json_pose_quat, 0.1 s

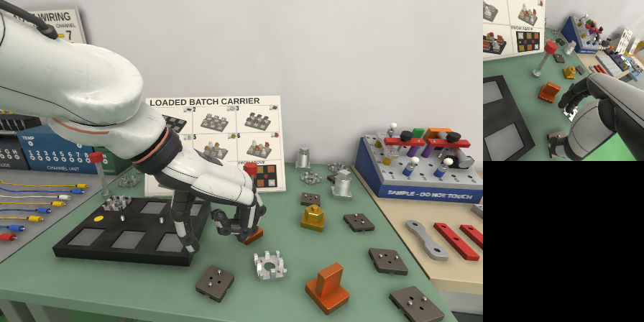R 567 -33 893, 0 2 -100, 83 -56 -1, 66, tips 21 23 176, 34 110 178, 9 111 178, -14 57 94, -31 55 85. Base. Camera 312 -236 1180, 79 47 -40, 50 -86 -1
{"arm": {"position": [0.567, -0.033, 0.893], "rotation": [0.009, -0.882, -0.471, -0.005], "gripper": 0.066, "thumb": [0.021, 0.023, 0.176], "index": [0.034, 0.110, 0.178], "middle": [0.009, 0.111, 0.178], "ring": [-0.014, 0.057, 0.094], "little": [-0.031, 0.055, 0.085]}, "base": [0.000, 0.000, 0.000]}

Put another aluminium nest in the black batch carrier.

{"arm": {"position": [0.589, -0.084, 0.887], "rotation": [0.000, -0.918, -0.396, 0.000], "gripper": 0.067, "little": [-0.030, 0.056, 0.084]}}
